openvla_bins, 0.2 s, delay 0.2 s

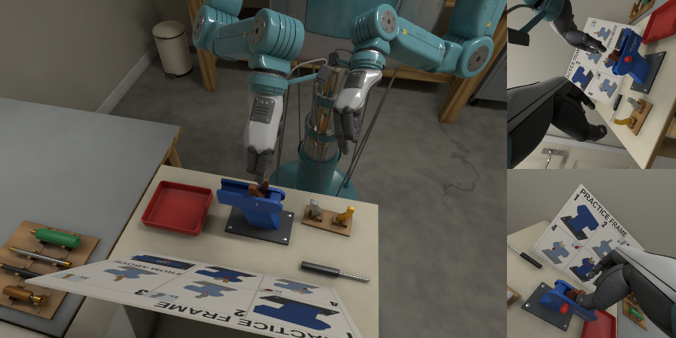R 20 -2 548, 2 66 75, -31 72 -62, 23, tips 15 20 124, 16 72 125, 6 43 75. L 195 -54 601, 19 87 45, 58 -47 67, 23, tips 15 -20 124, 16 -72 125, 6 -43 75. Base. Camera 636, -3 -62 -78

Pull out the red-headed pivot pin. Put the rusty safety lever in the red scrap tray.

127 128 128 128 128 128 43 128 125 128 128 128 128 128 128 128 114 133 137 109 147 134 29 129 120 126 129 136 126 128 128 126 128 128 128
